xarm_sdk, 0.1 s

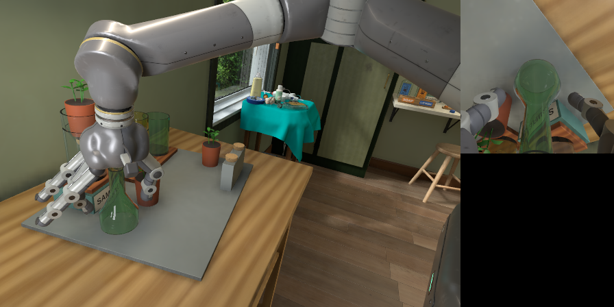R 665 160 71, 16 -6 -99, 34 94 0, 89, tips 0 -57 176, 30 125 157, 0 55 178, -30 124 157. Camera 211 411 413, 55 -73 -42, -77 -64 10
arm.set_servo_cartesian([665.2, 160.2, 70.6, -179.9, 9.8, 159.9])
arm.set_gripper_position(496)
arm.move_thumb(0.0, -57.1, 175.9)
arm.move_index(30.3, 124.5, 157.2)
arm.move_middle(0.0, 55.0, 178.1)
arm.move_ring(-30.3, 124.5, 157.2)

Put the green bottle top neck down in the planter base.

arm.set_servo_cartesian([665.1, 159.8, 49.6, -180.1, 9.9, 160.0])
arm.set_gripper_position(501)
arm.move_thumb(0.0, -57.8, 175.9)
arm.move_index(30.3, 124.5, 157.4)
arm.move_middle(0.0, 55.3, 178.1)
arm.move_ring(-30.3, 124.6, 157.4)
